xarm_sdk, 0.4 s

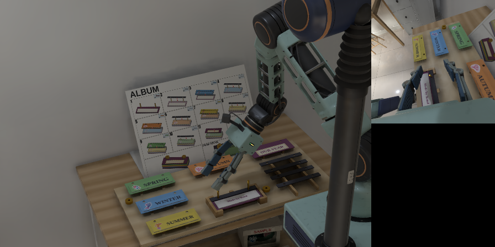R 433 213 108, -1 67 -74, 100 1 -1, 67. Base. Camera -927 765 1214, 80 -28 -53, -36 -93 -5
arm.set_servo_cartesian([433.4, 212.6, 107.7, -179.6, -42.5, 90.2])
arm.set_gripper_position(414)
base.move(0.0, 0.0, 0.0)

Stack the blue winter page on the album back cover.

arm.set_servo_cartesian([461.0, 302.0, 103.2, -179.5, -44.4, 89.8])
base.move(-0.2, -0.1, 0.0)
